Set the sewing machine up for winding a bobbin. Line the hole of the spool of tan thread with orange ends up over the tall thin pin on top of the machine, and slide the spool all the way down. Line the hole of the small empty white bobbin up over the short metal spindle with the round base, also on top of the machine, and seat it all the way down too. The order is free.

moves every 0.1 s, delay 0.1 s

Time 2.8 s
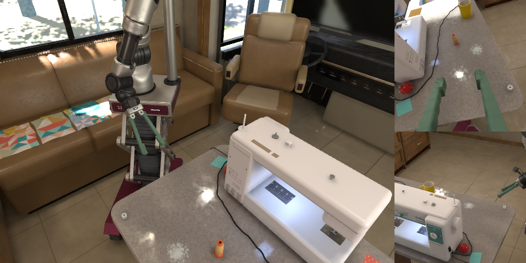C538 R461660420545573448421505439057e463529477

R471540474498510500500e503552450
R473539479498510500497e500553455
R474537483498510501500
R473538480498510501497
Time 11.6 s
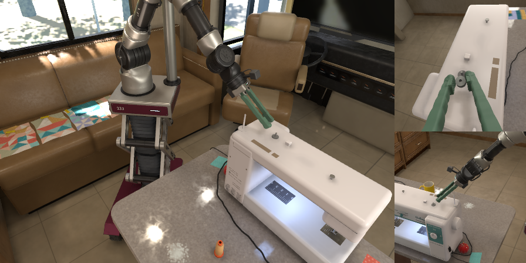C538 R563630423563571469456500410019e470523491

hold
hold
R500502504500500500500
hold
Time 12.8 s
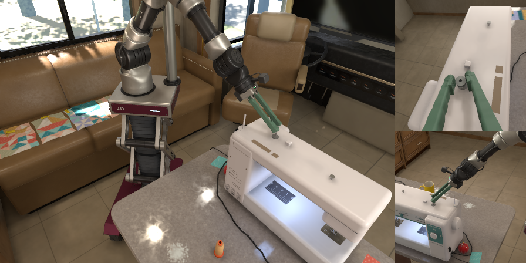C538 R570631420563571469456500410019e474527488

R500504501
hold
hold
hold
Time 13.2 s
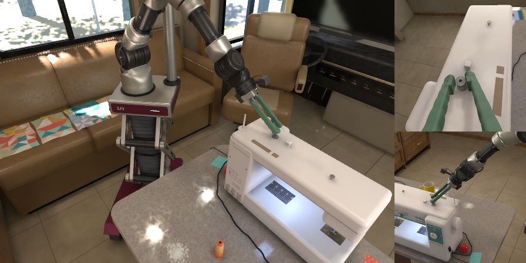C538 R570632419563571469456500410019e474528486

R499502503
R499504503
R499507503
R500507503
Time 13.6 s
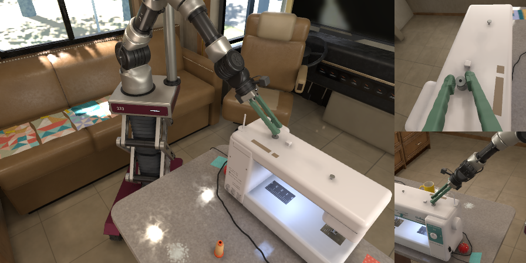C538 R570633419563571469456500410019e474528486

R499507503
R499507504e501511484
R499508504e500511483
R499508504e502511485
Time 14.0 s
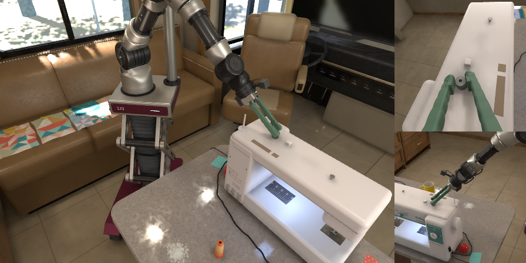C538 R570635419563571469456500410019e474529484

R499508504e503511486
R499508504e503510486
R499507504e502510486
R499506504e501510486
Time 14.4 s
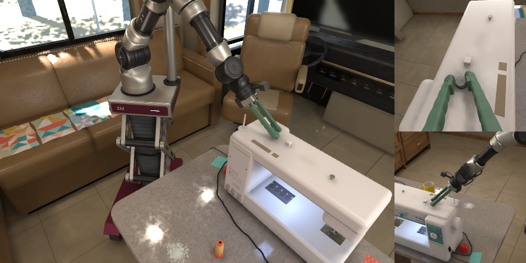C538 R571637419563571469456500410019e476530484

R499507504e500511485
R499501507e498507487
R499501506e496507484
hold
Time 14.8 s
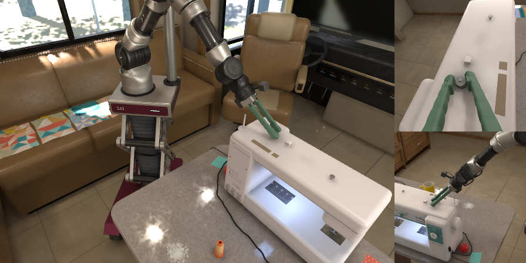C538 R570637419563571469455500410019e477530485

R498503505500500500504
hold
hold
hold
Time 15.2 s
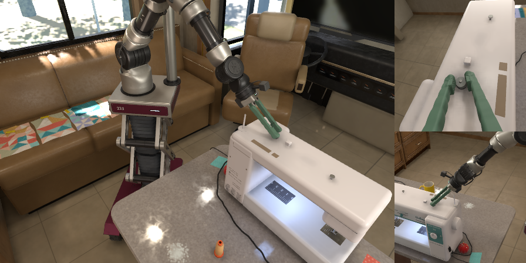C538 R571637419563571469456500410018e476530484

R498503504500500500518
hold
hold
hold
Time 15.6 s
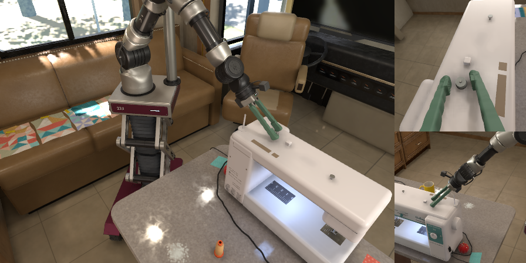C538 R570637419563571469456501410036e475530483

hold
hold
R497493504e495504489
R495482501499501499503e493499496
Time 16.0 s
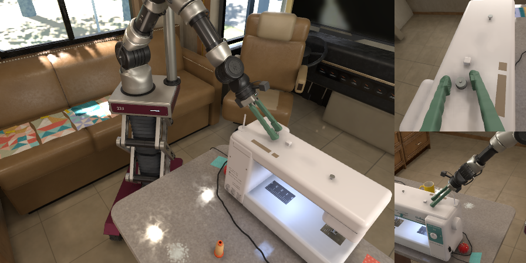C538 R570637419563571469456501410036e475530483

R482478491499503499500e490496499
R470481480499505499503
R462488472500506499500
R459497470500505499500
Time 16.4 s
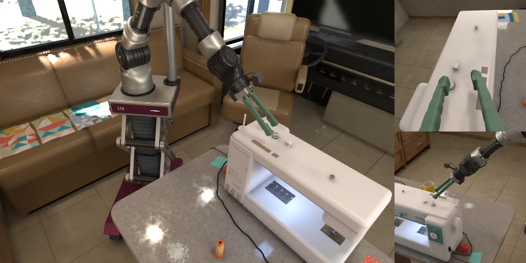C538 R562627412562570465451500413042e469526486

R459504469499505499500
R461510469499505499505
R462518470499505499500e491517469
R465525472499505498500e498520469
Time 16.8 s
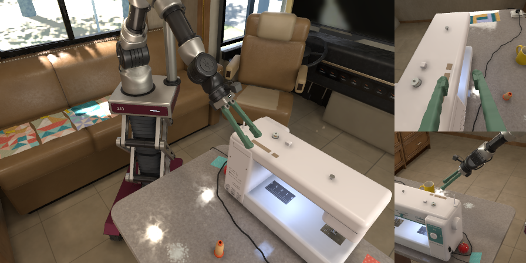C538 R544630397560570460444500417047e461525481

R469531474499505498500
R473535475498506499505
R476540477498506500500
R479543480499506500500
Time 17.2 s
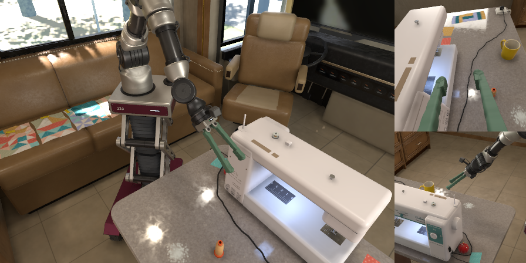C538 R531644385558568455438501422052e462531473

R481545482499505499500
R482546483499505499504
R483548484499506500500
R485548485499506500500
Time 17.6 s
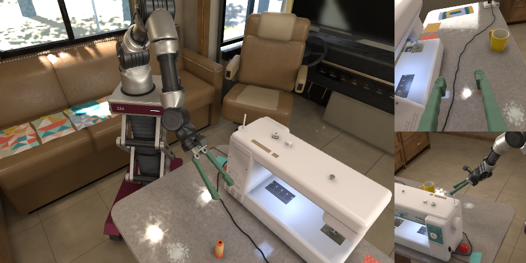C538 R522664376555567450432501426056e469543463

R487548486498505499500
R487548485499505499504
R490544485499506500500
R493538486499505500500
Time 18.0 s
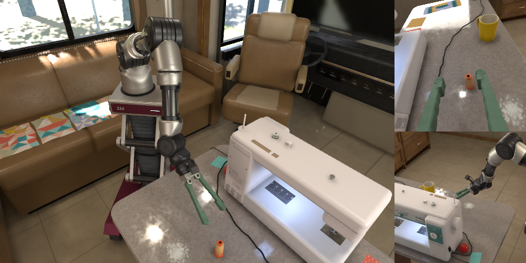C538 R516685368551566446427501432060e475561454

R498530490499504500500
R501519493499504499500
R502509498
hold
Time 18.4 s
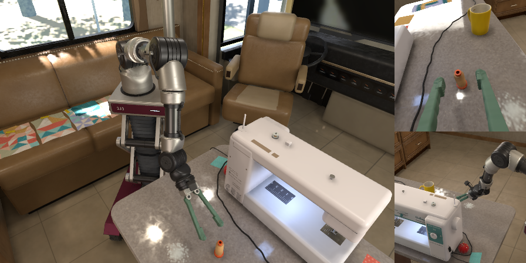C538 R515696364549566442423501436060e478574449

hold
R505507499
R510516496
R513522494
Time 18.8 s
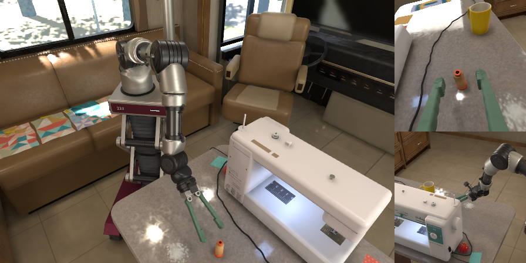C538 R516699363548565442423501436060e479576449

R514523493500500500495
R512522493
R510519494500500500495
R508515495
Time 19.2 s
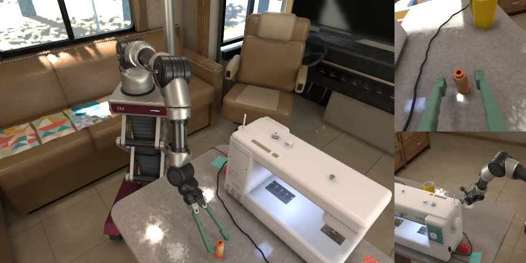C538 R522710358548566442423501436052e481588446

R506512497
hold
R502501503
hold
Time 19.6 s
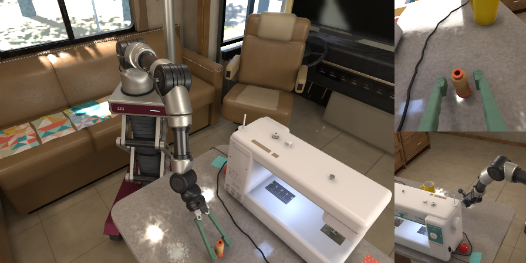C538 R524714356548566442423501437052e481594445

hold
R501499503500500500468
hold
hold
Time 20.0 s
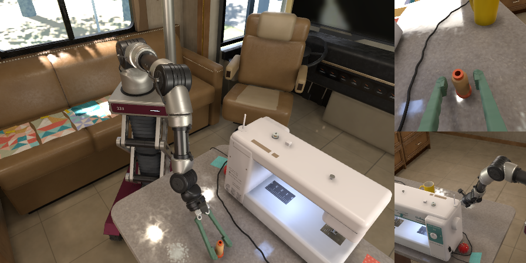C538 R524714356548566442423501437044e481594445

R501500504
R501500504500500500496
hold
hold
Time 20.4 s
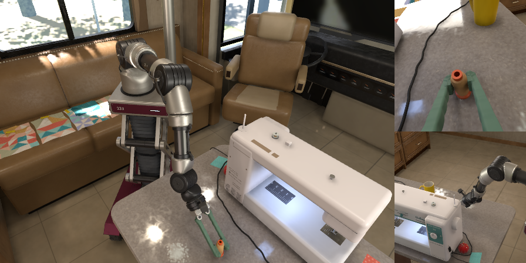C538 R524714356548565442422500437022e481594446

hold
hold
hold
R501501504
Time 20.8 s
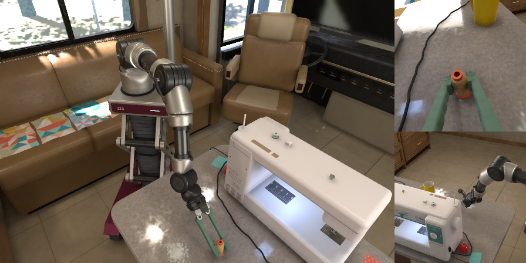C538 R524714356548565442422500437022e481594446

hold
hold
R501490505500499500500
R501478507500498500500
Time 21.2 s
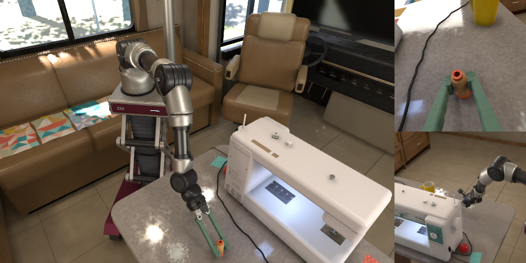C538 R524714357548565442423500437022e482594446

R503466512500497500500
R503459519501496500500
R505456524501495500500
R506455527501495501500e490465507
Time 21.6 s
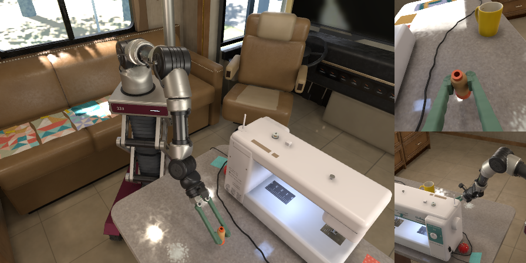C538 R524698361550565443425500434022e481581448

R506455529500495500500
R507454531500496500500
R506455531501496500500
R507456530501496500500
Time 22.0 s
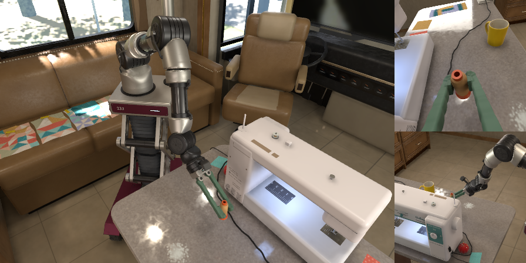C538 R526678372553565446429500429022e480561457

R507455530501496500500
R507455531501495501500
R507455532500495501500
R507456532500496500500
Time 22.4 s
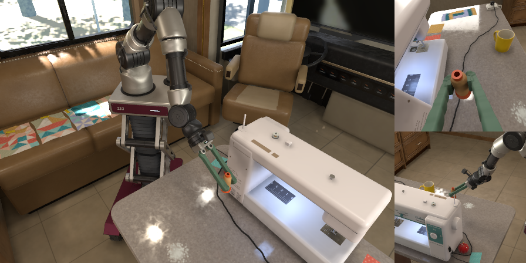C538 R529659384556566450434500425022e475543467

R508458533501496500500
R509458534501495500500
R510458535500495500500
R511461536500496500500
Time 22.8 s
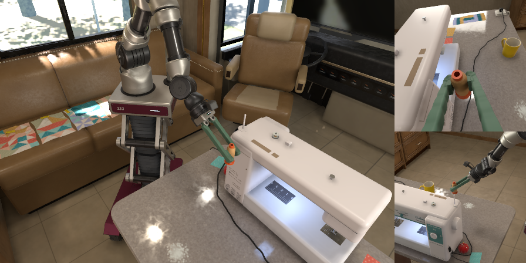C538 R532640397559566453438500422022e467528480

R514463538500496500500
R515465540500495501500
R516469542501495501500
R518472542501495500500
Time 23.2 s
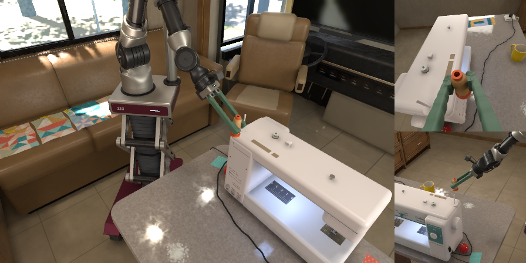C538 R537623412562566457443499418022e459517494

R519479540500495500500
R518486537500495500500
R514496528500496500500
R510503518500496500500
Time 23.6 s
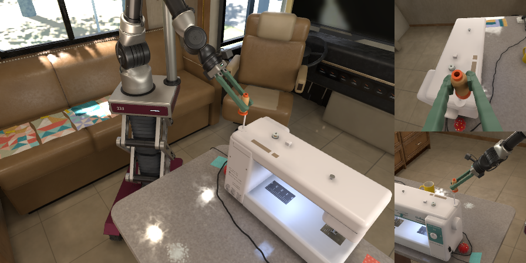C538 R544614426564566461448500415022e453512504

R506506510
hold
R501502504
hold
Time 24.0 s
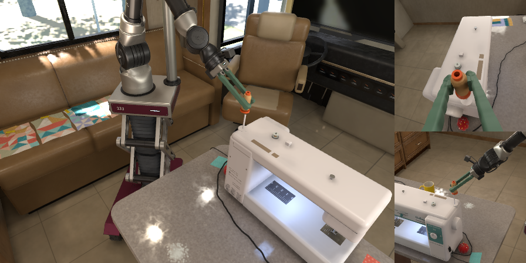C538 R546615430565566464451500413022e453512504

hold
hold
hold
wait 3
R500502502
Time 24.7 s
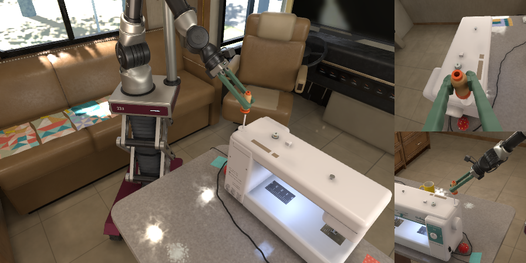C538 R546615430565566464451500413022e453512504

hold
hold
hold
R502503503499500500500
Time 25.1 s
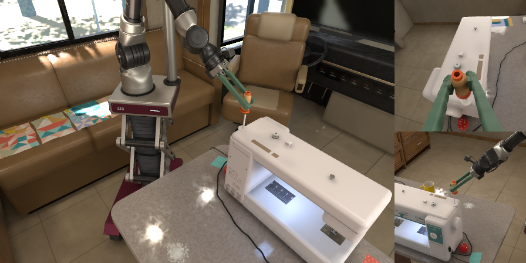C538 R546615430565566464451500413022e453512504

R502503503499500499500
R502504503498500498500
R502505503
R502505503
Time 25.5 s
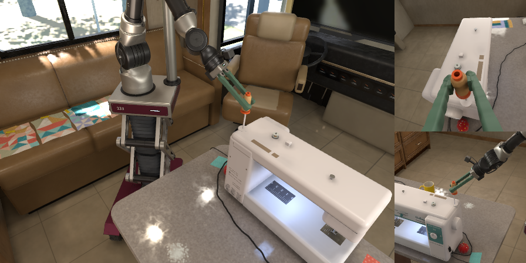C538 R546616430567565463451500413022e454512505

R501506502
R501506503
R501506503
R501507503
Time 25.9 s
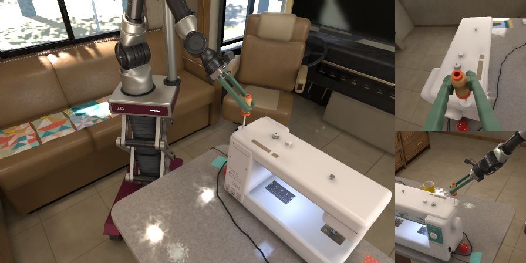C538 R547617429567565463451500413022e456513504

R501507503
R501507503
R500507503
R500506503
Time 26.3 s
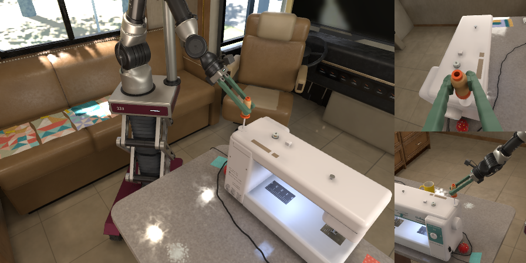C538 R547620429566565463451500413022e458514504

R501506503
R501506503
R501506503
R501506503499501499500
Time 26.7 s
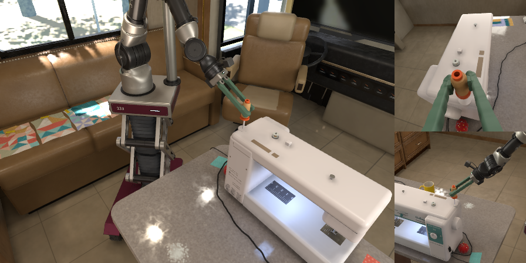C538 R546622429566565463451500413022e460514503

R501506503
R501506503
R501506503
R501506503
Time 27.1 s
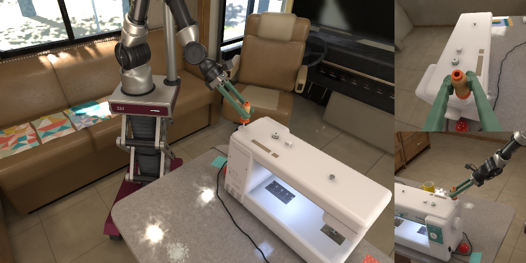C538 R546625429567564462451499413022e462515503

R501506503
R501506503
R501506502
R501506502
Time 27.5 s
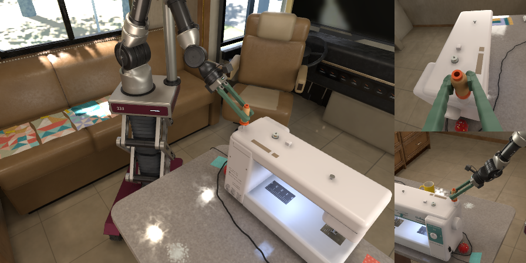C538 R546627429567564462451499413022e464516502

R501505502
R501505502
R500506502
R500506502
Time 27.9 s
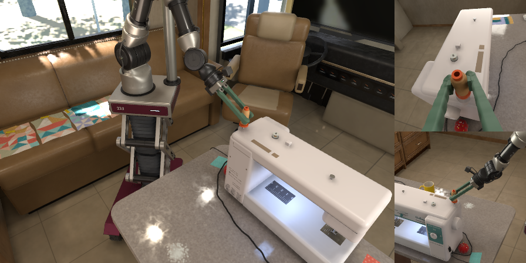C538 R547630429567564462451500413022e466517501

R501506502
R501505502
R501505502
R501505502
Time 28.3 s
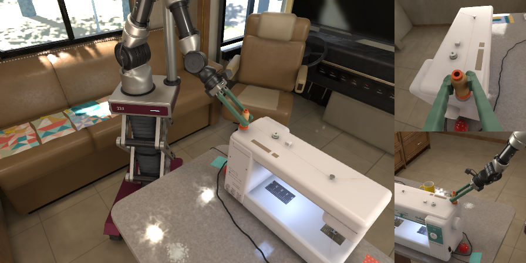C538 R547632429567564462451500413022e467518500

R501504502
R500504502
R500504502
R501503502
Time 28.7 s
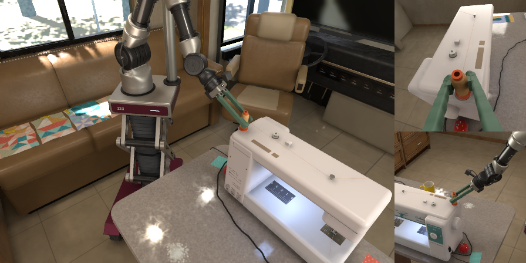C538 R546634429567564462451500413022e469519499

hold
hold
R500500502
R500500502500500500500
hold
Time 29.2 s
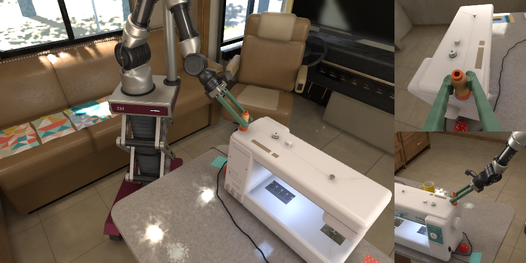C538 R547634429567564462451500413022e469519499

hold
hold
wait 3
R500500502500500500538
hold
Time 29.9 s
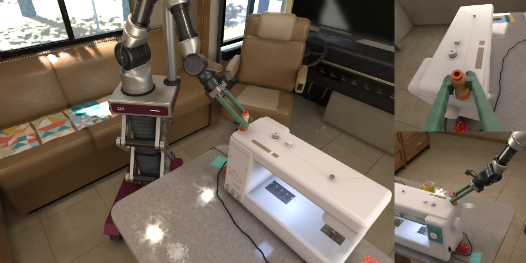C538 R546634429567564462451500413022e469519499

hold
hold
R501500504
hold
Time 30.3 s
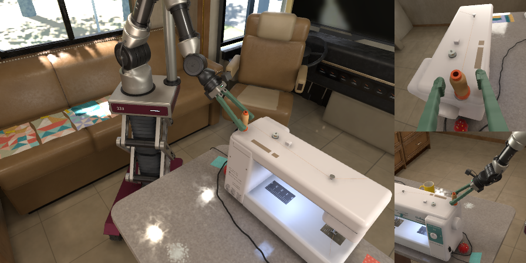C538 R546634429567564462451500413060e468519499

R499499504
R495495507499500501500
R488490510499500501503
R480484511
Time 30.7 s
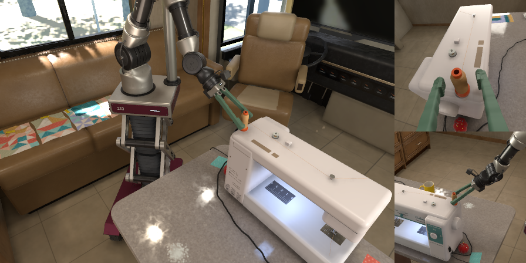C538 R544632430567564462451499413060e467518500

R472480508500500500519
R467483497
R465489486500500500514
R468493483
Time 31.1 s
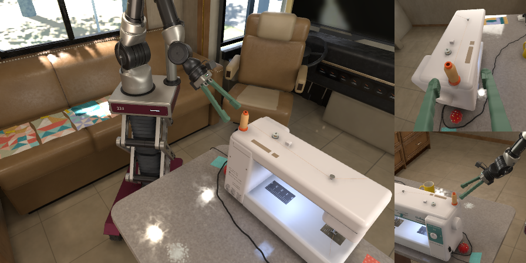C538 R531624430567564462451499413084e456513505

R472493484500500500505
R481495490
R489497495
R495499498
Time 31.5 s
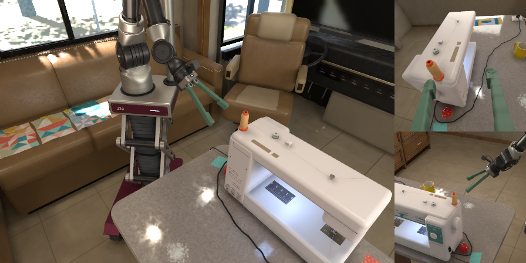C538 R520622423567564462451500413096e448511503

hold
hold
hold
hold
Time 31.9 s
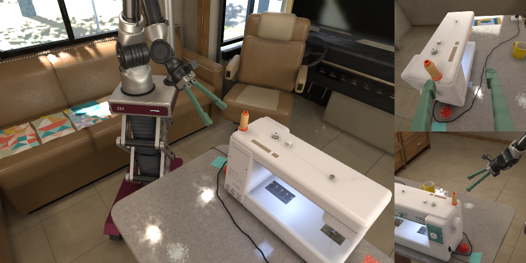C538 R519622422567564462451500413096e448511503

hold
hold
R502500502
hold
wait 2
